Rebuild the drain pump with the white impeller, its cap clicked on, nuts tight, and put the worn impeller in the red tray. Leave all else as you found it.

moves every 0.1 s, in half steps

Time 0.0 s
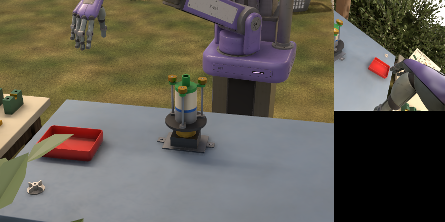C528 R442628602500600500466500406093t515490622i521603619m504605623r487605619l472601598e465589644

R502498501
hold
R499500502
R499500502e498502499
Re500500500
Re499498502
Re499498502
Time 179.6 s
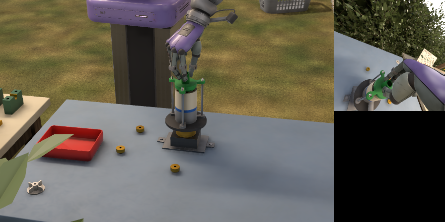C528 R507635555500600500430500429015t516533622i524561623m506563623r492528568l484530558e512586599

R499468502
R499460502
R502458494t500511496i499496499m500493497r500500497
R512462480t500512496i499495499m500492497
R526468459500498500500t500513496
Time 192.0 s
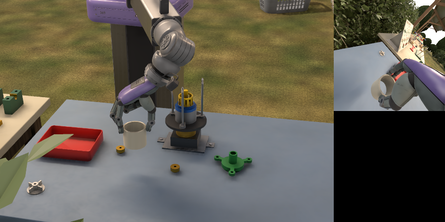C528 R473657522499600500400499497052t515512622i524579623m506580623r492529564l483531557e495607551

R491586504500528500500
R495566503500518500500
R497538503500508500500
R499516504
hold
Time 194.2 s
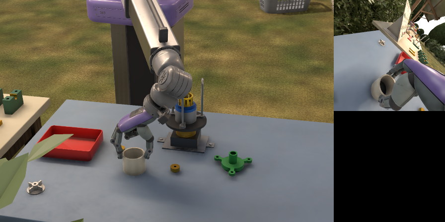C528 R472677523500600500401500514052t515512622i524579623m506580623r492529564l483531557e493622547

Rt500499500i500501500m500501500r500499500
Rr499500500
Rt500499500i500501500m500501500r500501500
Ri500501500m500501500r500501500
Rt500497500i500503500m500503500
Rt501493499i500507500m500507500r500500503l500500504
Ri500509500m500508500
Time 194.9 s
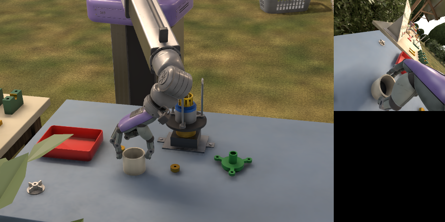C528 R472677523500600500401500514062t515508622i524584623m506585623r492529565l483531558e494622547

Rt500497500r499501509l500500509
hold
Rr499501506l500501508
Rr500501503l500501506
Rr500501503l500501502
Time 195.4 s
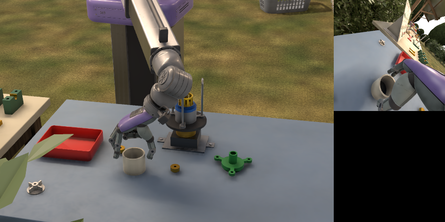C528 R472677523500600500401500514071t515505622i524591623m506590623r492531576l482531569e494622547

Rl500501502
Rl500501502
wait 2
R499476502t500503500i500497501m500497500
R499452502t500507500i500493501m500493500
R503424503t500510500i500490501m500490500
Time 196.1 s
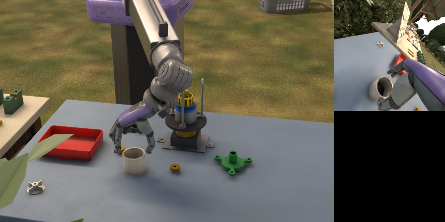C528 R472671523500600500401500514063t515509622i524586623m506586623r492531578l482532570e494619547

R510408501t500510500i500491500m500489500
R520400501i500493500m500489500
R532400504t500505499i500495499m500489499
R547404511t500505500i500494500m500494500
R557410520500496500500t500506500i500493500m500494500
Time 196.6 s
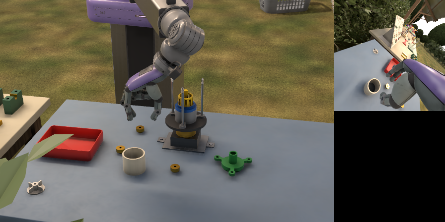C528 R480647524500600500401500514039t515519622i524575623m506571623r492531578l482532570e499598548

R562422531500478500500t500506500
R567434545500454500500t500501500i500496500
R569446560500440500500t500503499i499494499m500496499r500500499l501500500
R566456572500434500500t500501500i500497500m500500499r499500500l500500501
R561468581500432500500
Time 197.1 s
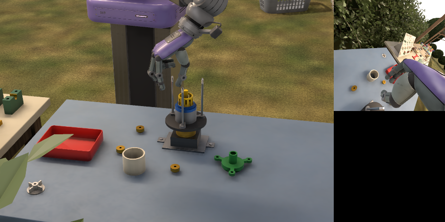C528 R496633535500600500403500475028t515524622i523567623m506566622r491531578l482532570e512584569

R556480585500432500500t501505499i500498500m500499500r500500499l501500500
R545492580500440500500t500501500i500501500m500501501r500500499l501500500
R535502571500448500500t500502500i500501500
R520518549501464498500
R509530529501480498500
